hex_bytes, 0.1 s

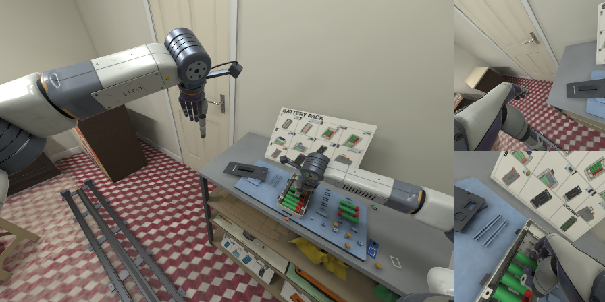R 310 531 427, -11 99 -13, 60 17 78, 6, tips 18 32 107, 18 60 107, 6 45 62, -10 43 56, -22 42 51. L -83 218 446, 0 100 0, 23 0 -97, 96, tips 15 12 123, 21 -106 124, 4 -106 125, -13 -107 122, -28 -104 102. Base. Camera 559, 0 58 81, 100 0 0

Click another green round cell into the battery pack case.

7FE80280D800800800FFF800800800800800800800800800800800800800800800800800800800800800000800800800800800800800800800800800800800800800800800800
